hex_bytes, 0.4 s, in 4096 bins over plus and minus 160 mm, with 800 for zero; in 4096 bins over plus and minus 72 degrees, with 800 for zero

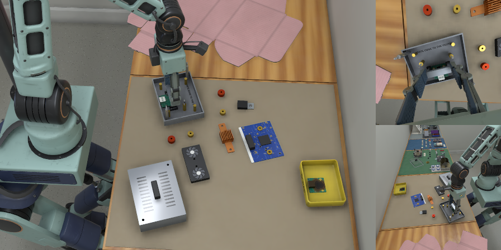R -54 1122 887, 0 100 0, 25 0 -97, 60. Base. Camera 1176, -1 82 57, 100 1 0

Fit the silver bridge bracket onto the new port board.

800800888800800800A23800800800
